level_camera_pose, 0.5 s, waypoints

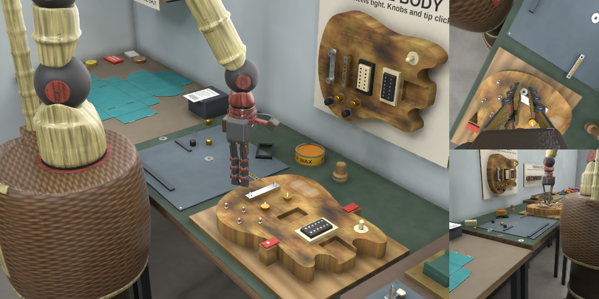R 29 758 1258, -1 100 1, 37 -1 93, 15. Base. Camera 1695, -1 47 88, 100 2 0
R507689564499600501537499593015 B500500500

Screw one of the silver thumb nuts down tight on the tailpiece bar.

R512691558500600500528500596000
